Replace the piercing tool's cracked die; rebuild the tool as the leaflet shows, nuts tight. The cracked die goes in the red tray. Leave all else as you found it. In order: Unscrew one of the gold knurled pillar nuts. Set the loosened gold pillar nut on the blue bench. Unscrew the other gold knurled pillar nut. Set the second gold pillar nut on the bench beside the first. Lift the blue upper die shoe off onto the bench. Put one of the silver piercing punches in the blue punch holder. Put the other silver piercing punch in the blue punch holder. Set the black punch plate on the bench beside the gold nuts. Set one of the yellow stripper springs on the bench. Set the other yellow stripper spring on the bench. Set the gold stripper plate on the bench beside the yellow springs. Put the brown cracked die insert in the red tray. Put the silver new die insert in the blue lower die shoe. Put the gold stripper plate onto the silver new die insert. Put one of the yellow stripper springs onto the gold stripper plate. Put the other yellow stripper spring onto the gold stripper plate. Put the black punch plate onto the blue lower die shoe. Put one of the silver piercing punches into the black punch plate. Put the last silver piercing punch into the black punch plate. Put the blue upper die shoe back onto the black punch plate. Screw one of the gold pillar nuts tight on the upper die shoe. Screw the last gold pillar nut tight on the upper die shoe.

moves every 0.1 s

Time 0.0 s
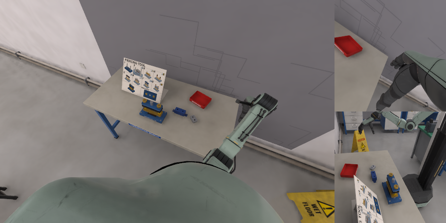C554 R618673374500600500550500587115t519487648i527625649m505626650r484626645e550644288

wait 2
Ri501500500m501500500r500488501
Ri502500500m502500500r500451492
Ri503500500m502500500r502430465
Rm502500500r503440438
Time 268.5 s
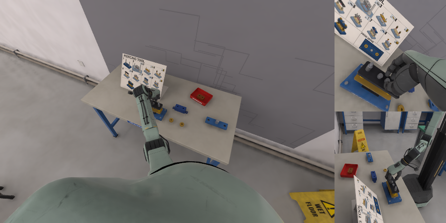C554 R473694415503600501543498590020t519536648i531574649m508576650r487551569e487646302

R504473499m500509500r500499506
R513475497t500496501i500506501r500499506
R524480494499500500500r500499505
R537489491r500499504
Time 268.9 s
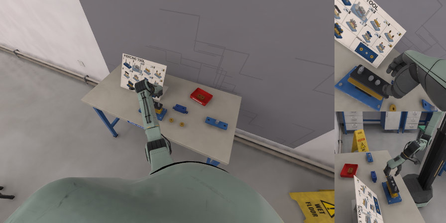C554 R479683413503600501543498590038t519527649i531585650m508585650r487549578e489646302

R545496489
R549503488
R550507488
R549510488500500501500
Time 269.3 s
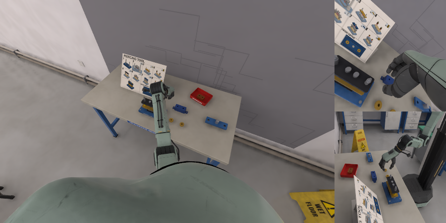C554 R500683408502600501543498590038t519527649i531585650m508585650r487549579e498651296

R549510488
R550510488
R550510488
R550511488499500500500
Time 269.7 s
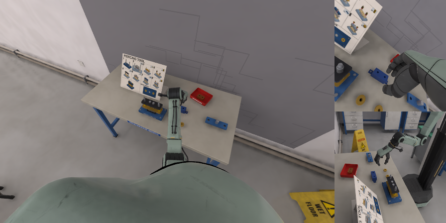C554 R522688402501600501543499590038t519527649i531585650m508585650r487549579e507655290

R549510489
R549511488
R549511488
R549510488
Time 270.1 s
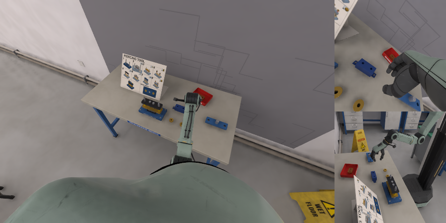C554 R544693397501600500543500590038t519527649i531585650m508585650r487549579e515656286

R550510488500500500500
R549510487
R549510488
R549510488
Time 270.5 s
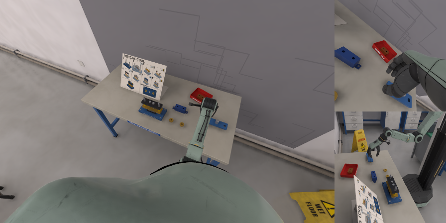C554 R563697392500600500542500591038t519527649i531585650m508585650r487549579e523656285

R549509488
R546509489500500500500
R541509490
R533509492
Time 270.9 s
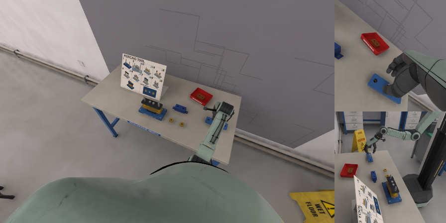C554 R584701387500600500542500591038t519527649i531585650m508585650r487549579e531653285

R524509494
R514508497
R506508498
R501506499
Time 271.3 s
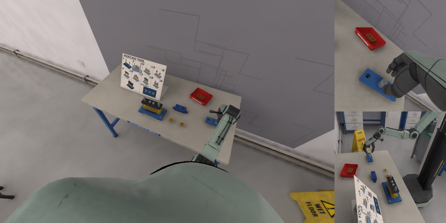C554 R593706384500600500542500591038t519527649i531585650m508585650r487549579e535652285

hold
hold
hold
R500503500
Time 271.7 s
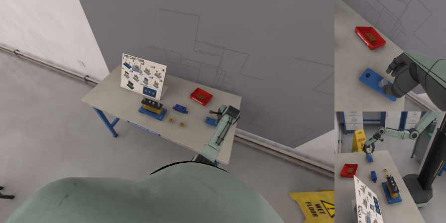C554 R593706384500600500542500591038t519527649i531585650m508585650r487549579e535652285

R500508500
R500514500
R500518500
R500518500
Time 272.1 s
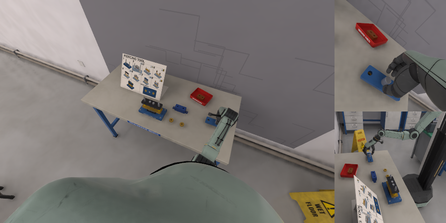C554 R593713384500600500542500591038t519527649i531585650m508585650r487549579e535652285

R500515500
R500510500
R500507500
hold
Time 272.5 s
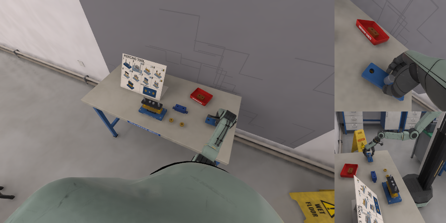C554 R594717384500600500542500591038t519527649i531585650m508585650r487549579e535652285

hold
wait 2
Rt500505500i500496500m501497500
Rt500506500i500494500m501496500
Rt500506500i500494500m500496501
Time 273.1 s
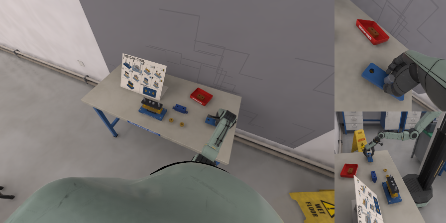C554 R594717384500600500542500591030t519532649i531580650m508582650r487549579e535652285

Rt500505500i500494500m500495500
Rt500505500i500494500m500495500
Rt500505500i500494500m500494500
Rt500500499i500494500m500495500
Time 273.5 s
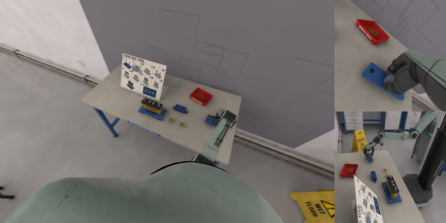C554 R594717384500600500542500591020t519536649i531573650m508576650r487549579e535652285

R500500500i500494500m500495500
Ri500499500m500494500
Rt501507499i499496499m500497499
Rt502521495i498490496m499493496r500500498
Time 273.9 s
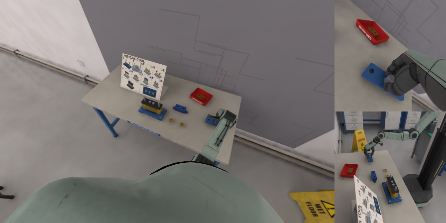C554 R594717384500600500542500591018t519534648i531572651m508572651r487549579e535652285

Rt503527492i497486495m499490494r500500496
hold
Ri497485495m500488495r500500496
Rr500500497
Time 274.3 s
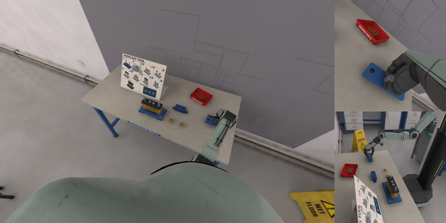C554 R593717384500600500542500591015t519537649i531571650m508572649r487549574e535652285

Rr500500497
Rm499489495r500501497
R500497500
R500491500r500501497
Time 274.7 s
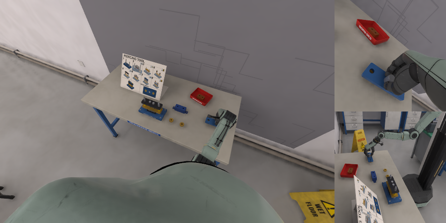C554 R593717384500600500542500591015t519537649i531571651m508572650r487550571e535652285

R499481501t502527491m499488495r500501497
R496468502501500500500t503530489i497483494m499487494
R487458503t504533487i497482493m499485493r500501498
R476455506t505534486i497481492m499484492r500501499
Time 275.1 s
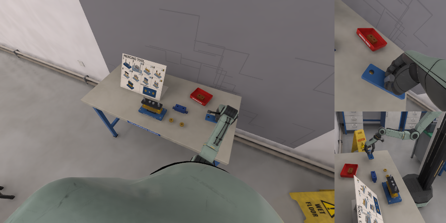C554 R589703385500600501543499590014t518538648i532570651m507573650r487551568e533653284

R466459509
R459466511m500483492
R455472512
R453476512
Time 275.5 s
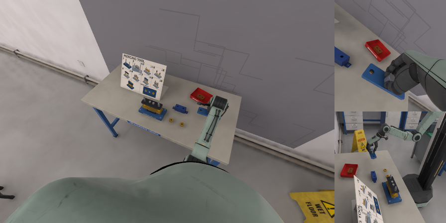C554 R571690390500600500543499590013t519539648i533568650m508573650r487551568e526655285

R451479512
R450482512
R449485512
R449487513
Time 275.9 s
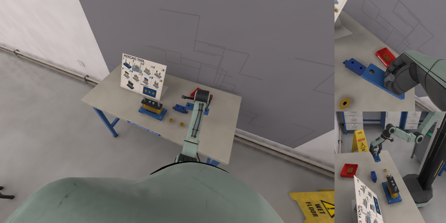C554 R552684395500600500543499590013t519539648i533568650m508573650r487551568e518655287

R449488513
R450488512
R450488512
R449488512
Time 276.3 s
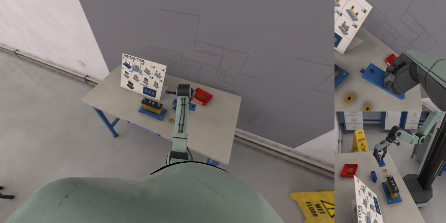C554 R526680402500600500543499590013t519539648i533568650m508573650r487551568e510654291

R449488512
R450489512
R450488512
R449489512t506533487m499482491
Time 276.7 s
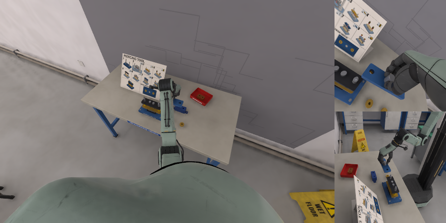C554 R507676406500600500543500590013t519539648i533568650m508573650r487551568e502651297

R450487512
R450488512
R452489511
R455490510
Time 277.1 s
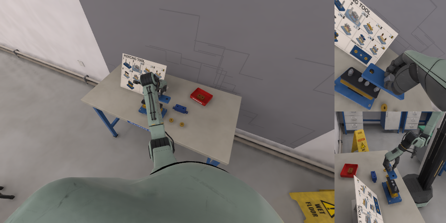C554 R482672413500600500543500590013t519539648i533568650m508573650r487551568e492645304

R462494509
R470500507
R480505504
R490506502
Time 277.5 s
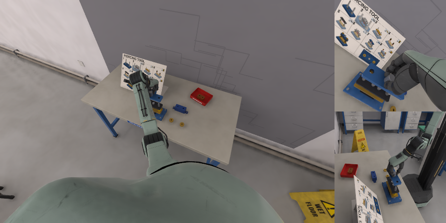C554 R471673416500600500543500590013t519539648i533568650m508573650r487551568e485641307

R498504500
R500500499
hold
hold
hold
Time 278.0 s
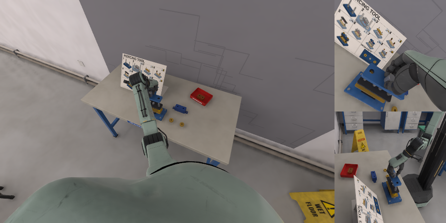C554 R470675416500600500542500591013t519539648i533568650m508573650r487551568e485641307

hold
R501497499500501500500
hold
R500496499
Rt506533486i494482492m499481490
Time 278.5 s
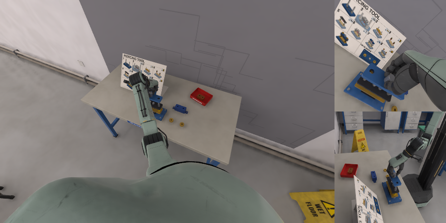C554 R470675416500600500543500590013t519539648i533568650m508573650r487551568e485641307

R500497499
hold
R500500499501501500500
R500504498502501500500
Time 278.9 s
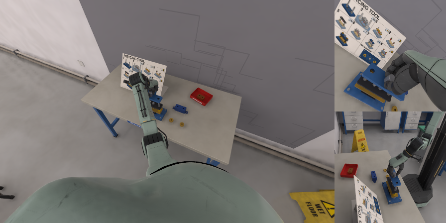C554 R470675416500600501544499590013t520539648i531569650m508573650r487551568e485641307

R499509498502501500500
R499511499502501500500
R500509499
R501506499
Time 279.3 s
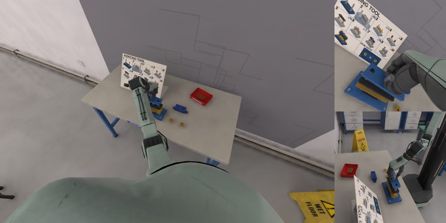C554 R470681416500600503545497589013t520539648i531569650m508573650r487551568e485643305

hold
hold
hold
hold
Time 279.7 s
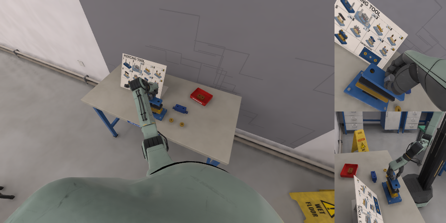C554 R470682416500600503545497589013t520539648i531569650m508573650r487551568e485644304

R500498500501499500500
R500498500501498500500
R500502499500497500500
R500505499
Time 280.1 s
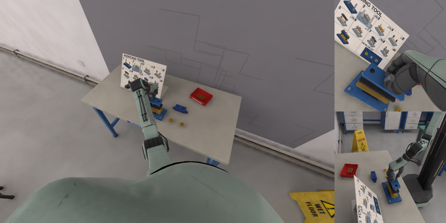C554 R470683416500600503542497591013t520539648i531569650m508573650r487551568e486644304

R500510499
R500512499
R500510499
R500505499
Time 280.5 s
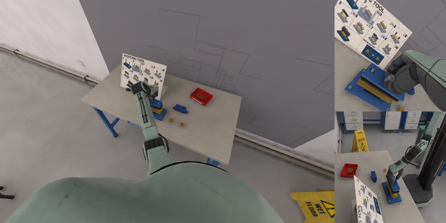C554 R470688416500600503542497591013t520539648i531569650m508573650r487551568e486645303

R500501499
hold
hold
R500499499t504525491i497486495m499486493
R500499499501499500500t501509498i499495499m500495498
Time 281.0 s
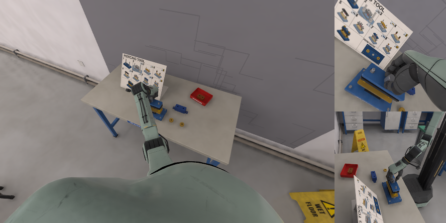C554 R470690416500600503542497591013t520539648i531569650m508573650r487551568e486645303

Rt500499500i500501500m500501500
R501498500500500500500
R501499500t500499500
R500499499i499500499m500500499
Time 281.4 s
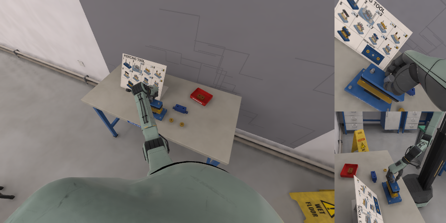C554 R470689416500600504541496591018t520536649i532571650m508575650r487551568e486645303

R500494499t500498499i499503499m500503499
R501488499t500495499i500509499m500507499r500499503
R502481498t500491500i500513500m500510500r500498507
R504478497t500490500i500513500m500510500r500497508
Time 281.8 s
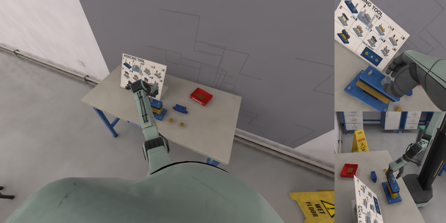C554 R470683416500600504541496591034t520529648i531582650m508583650r487549572e486645303

R512484493t500492500i499509500m500508500r500498507
R521494487499499500500t500496500m500504500r500499505
R531504481
R538511477499499500500r500500502
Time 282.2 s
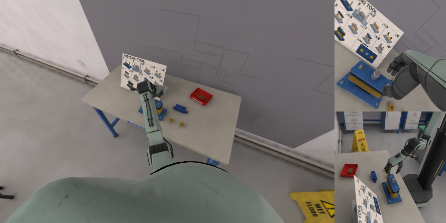C554 R481681409500600504540497591046t520523648i530589650m508589650r487548579e490649298

R541517475498499500500
R541521475498498500500
R539527477
R536532479499499500500
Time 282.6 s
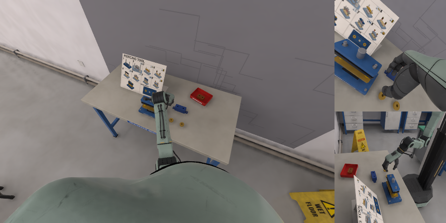C554 R498692398499600502538498592046t520523648i530589650m508589650r487548579e499657286

R529535482499499500500
R522536486499499500500
R514533492
R507527496
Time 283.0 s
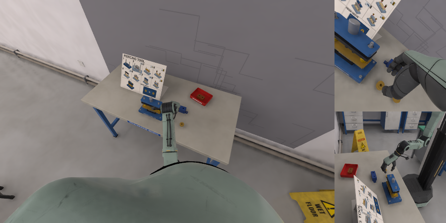C554 R507707393499600500537500593046t520524648i530589650m508589650r487548579e503660278

R503520498
R501514499500499499500
R500506499
R500502499500500500500
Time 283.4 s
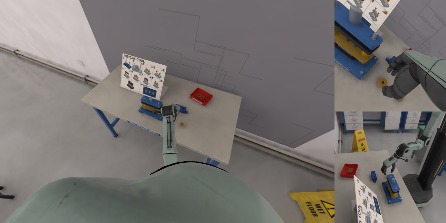C554 R507712392500600500536500593046t520523648i530589650m508589650r487548579e503661276

hold
hold
R500499501
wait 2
R500500501
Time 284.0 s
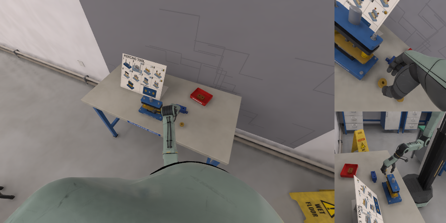C554 R507712392500600500536500593046t520524648i530589650m508589650r487548579e503661277

hold
hold
hold
R500503500
R500508500
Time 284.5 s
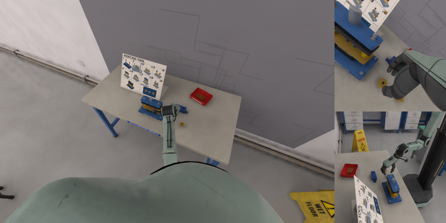C554 R507712393500600500536500593046t520523648i530589650m508589650r487548579e503661277

R500514500
R500518500
R500518500
R500516500
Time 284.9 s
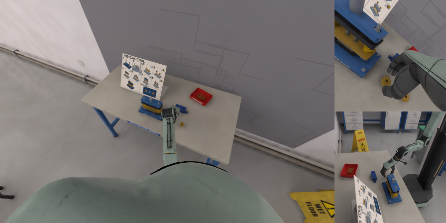C554 R507719393500600500536500593046t520524648i530589650m508589650r487548579e503661277

R500511500
R500506500
R500503500
hold
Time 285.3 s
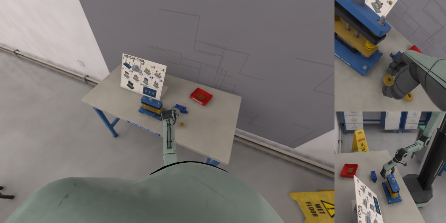C554 R507723393500600500536500593046t520524648i530589650m508589650r487548579e503661277

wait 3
R500500499
hold
R500500499
hold
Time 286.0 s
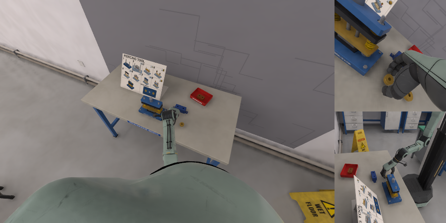C554 R507723392500600500536500593046t520523648i530589650m508589650r487548579e503661277

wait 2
Rt500503500i500498500m500497500
Rt500504500i500496500m500496500
Rt500504500m500495500
Rt500504500i500496500m500496500
Ri500497500m500496500
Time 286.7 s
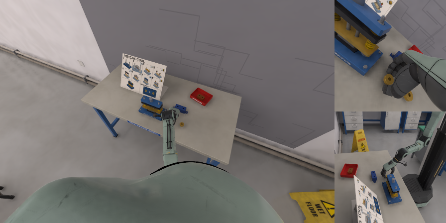C554 R507723393500600500536500593037t520528648i530584650m508584650r487548579e503661277

Rt500503500i500496500m500496500
Rt500503500i500497500m500496500
Rt500503500i500496500m500496500
Rt499503500i500497500m501500500
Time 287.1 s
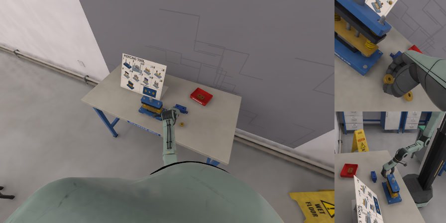C554 R507723393500600500536500593030t520531648i530580650m508580650r487548579e503661277

Rt499499500i500496500m500501500
Ri500496500
Rt500504499i500499500m500497499
Rt501511498i500498499m500494498r500501497
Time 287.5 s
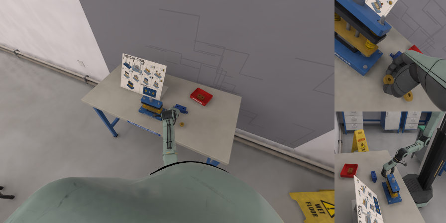C554 R507723393500600500536500593029t519530648i531577650m508580650r487548579e503661277

Rt501510498m500495499r500500496
Ri499497499
R500497500t501511498i499495499m500494499r500500497
R500492500t501512498m500494498r500500497
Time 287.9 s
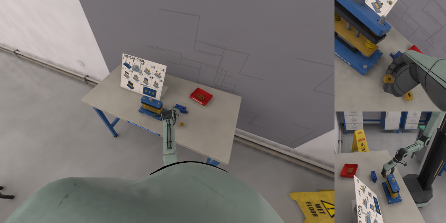C554 R507723392500600500536500593026t519533648i530578650m508579650r487548575e503661276

R500482500500499500500t501513497i499493498m500493497r500500497
R499472500500497500500t501514497i499492498m499492497r500501497
R498463502500494500500t501515496m499491497r500501497
R495457504500491500500t501517496i499491498m499490497r500501497
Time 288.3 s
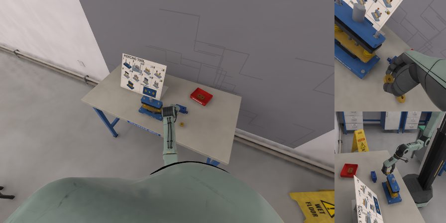C554 R507711393500600501532499595025t519533649i531577650m508578650r487549571e503661276

R491453506500489500500t501519495r500501497
R486452508499487500500
R480454511499486500500r500501498
R474458515499485500500
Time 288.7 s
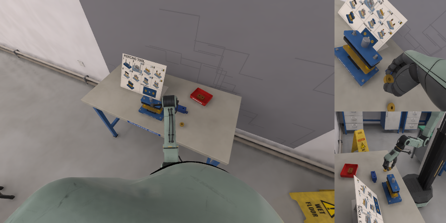C554 R501691396500600501513499599025t519534649i531577650m508578650r487550568e503658283

R469464519499484500500
R464471522500484501500
R460479524500485501500
R458486524500485500500
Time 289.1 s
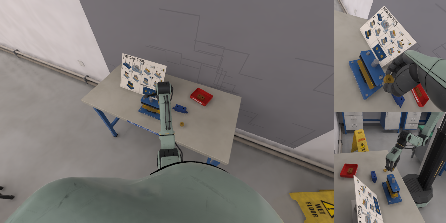C554 R485678406500600500489500599025t519534649i531577650m508578650r487551567e500651296

R456492524500486500500
R457497525500487501500
R460501524501488501500
R463504521501490501500
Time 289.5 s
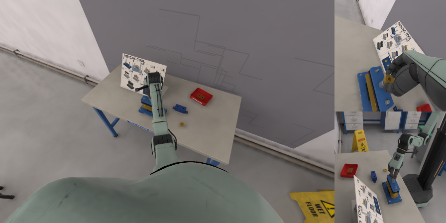C554 R467676417500600499469501595024t519534649i531577650m507578650r487551567e494642308

R470508517501493501500
R479513512501495501500
R488515506501497501500
R495512502501498501500
